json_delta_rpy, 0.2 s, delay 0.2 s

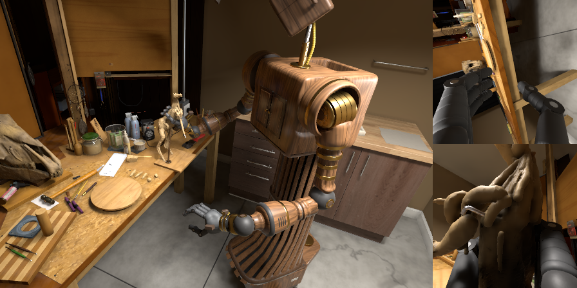R 487 -457 266, 75 14 65, 0 -98 20, 14, tips 0 -10 142, 23 23 145, 0 22 145, -23 20 145. L 522 118 53, 62 -69 -37, -3 45 -89, 45, tips 0 32 145, 23 -30 146, 0 -30 146, -23 -30 146. Camera 757 821 844, -36 -79 -50, -92 38 7

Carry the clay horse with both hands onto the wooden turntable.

{"right": {"grip": 0.00, "index": {"index_x": 0.0, "index_y": -1.8, "index_z": -0.5}, "ring": {"ring_x": 0.0, "ring_y": -1.4, "ring_z": 0.4}}, "left": {"position": {"x": -0.8, "y": -21.2, "z": -9.6}, "rotation": {"roll": -5.0, "pitch": 2.0, "yaw": -2.0}}}
